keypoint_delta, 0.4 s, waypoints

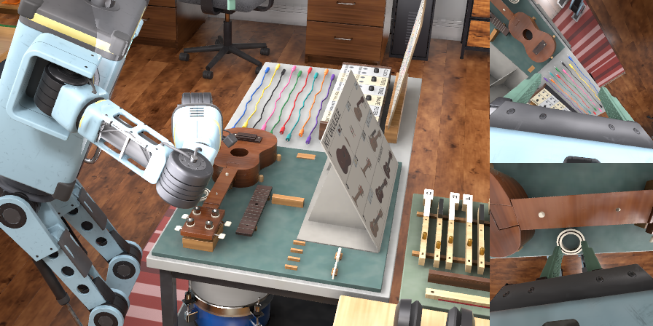R -105 1021 1696, 0 100 0, -8 0 -100, 37. L -52 668 2068, 0 100 0, -39 0 92, 110. Base. Camera 1878, 1 49 87, 100 -1 0

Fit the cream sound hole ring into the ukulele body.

R500500500503500536497500464 L500500500 B500500500
